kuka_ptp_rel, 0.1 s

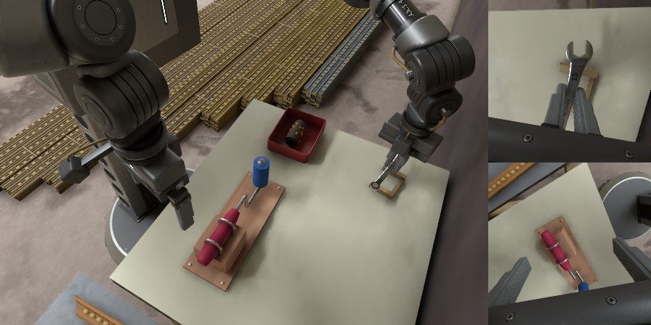R joints 127 31 -112 127 -70 24 99, 424 -206 234, 0 0 -100, -100 7 0, 110. L joints 95 16 -119 54 -70 21 37, 660 260 54, -1 0 -100, 100 -6 -1, 12. Torso joints 714. Base. Camera 704 -338 682, -40 47 -79, 77 64 0

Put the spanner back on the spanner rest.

R: PTP_REL {A1 -0.02, A2 -0.04, A3 -0.01, A4 -0.05, A5 0.00, A6 0.01, A7 -0.02}
L: PTP_REL {A1 -0.90, A2 -0.34, A3 -0.19, A4 -0.96, A5 0.57, A6 -0.10, A7 -0.12}
L: GRIP(0.0)
